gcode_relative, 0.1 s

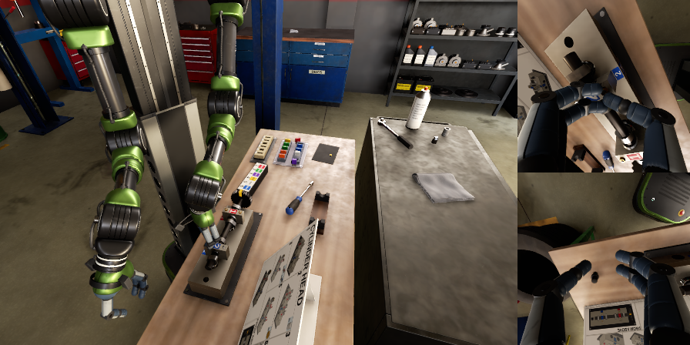R 441 -431 942, 0 1 -100, -43 90 1, 35, tips 0 -27 146, 12 25 147, -12 25 147. L 414 -177 919, 18 -3 -98, -97 12 -19, 0, tips 0 8 128, 12 -10 132, -12 -1 128. Base. Camera 907 -402 1599, -59 52 -62, 68 73 -2

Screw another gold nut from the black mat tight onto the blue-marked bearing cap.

T1 G91 G1 X0.0 Y0.0 Z0.0 A0.0 B0.0 C0.0 S34.8
T2 G91 G1 X0.5 Y-1.4 Z-0.2 A-0.2 B0.1 C-11.5 S0.0
T2 M100 (index) 0.0 0.9 -1.1
